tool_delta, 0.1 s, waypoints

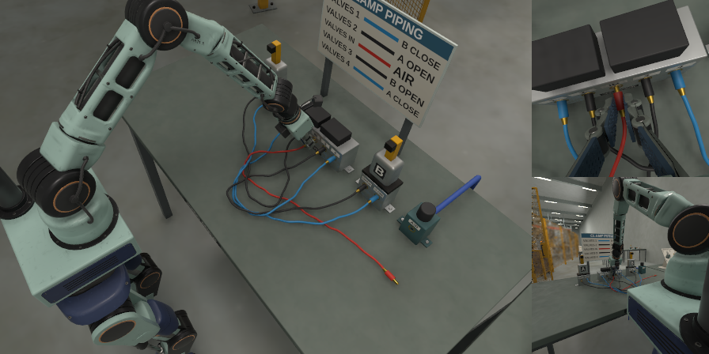R 128 942 818, 35 90 26, 60 0 -80, 12. Base. Camera 1008, 0 81 59, 100 0 0

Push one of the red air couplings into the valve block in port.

R503500501500501500488 B500500500
